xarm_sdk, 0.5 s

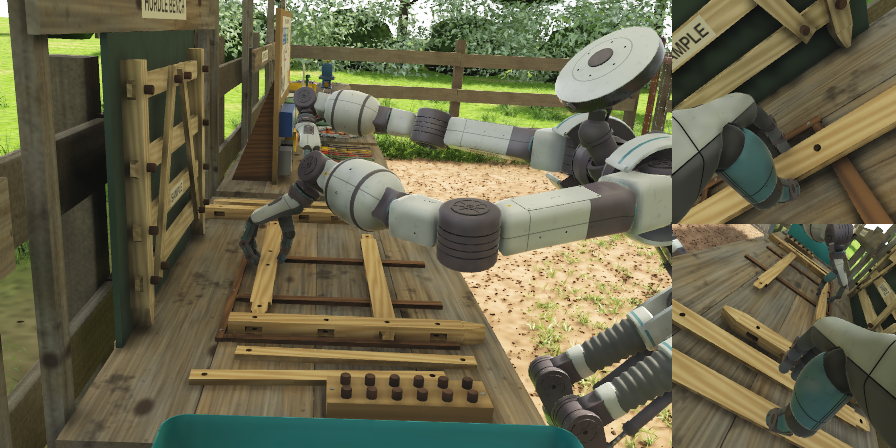R 852 -583 116, -1 0 -100, -1 100 0, 54, tips 22 20 153, 30 95 155, 5 95 155. L 943 12 38, 2 -1 -100, -100 0 -2, 39, tips 21 -28 153, 29 -86 155, 6 -87 155. Base. Camera 834 1540 588, -3 -96 -29, -100 2 5
right.set_servo_cartesian([851.7, -582.6, 115.6, -179.8, -0.4, -179.6])
right.set_gripper_position(388)
right.move_thumb(21.5, 20.3, 153.3)
right.move_index(30.1, 95.1, 154.9)
right.move_middle(5.5, 95.0, 154.7)
left.set_servo_cartesian([943.3, 12.4, 38.4, -179.1, -0.4, -90.1])
left.set_gripper_position(275)
left.move_thumb(21.3, -27.6, 153.4)
left.move_index(29.4, -86.4, 154.7)
left.move_middle(5.6, -86.6, 154.7)
base.move(0.0, 0.0, 0.0)

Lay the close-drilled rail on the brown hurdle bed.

right.set_servo_cartesian([851.2, -582.8, 115.8, -179.8, -0.4, -179.6])
right.set_gripper_position(389)
right.move_thumb(21.5, 20.6, 153.3)
right.move_index(30.3, 95.6, 154.9)
left.set_servo_cartesian([943.3, 21.2, 33.5, -179.0, -0.4, -90.6])
left.set_gripper_position(165)
left.move_thumb(22.3, -46.6, 149.4)
left.move_index(29.2, -73.5, 151.7)
left.move_middle(6.1, -79.9, 152.4)
base.move(-0.1, -0.1, 0.0)
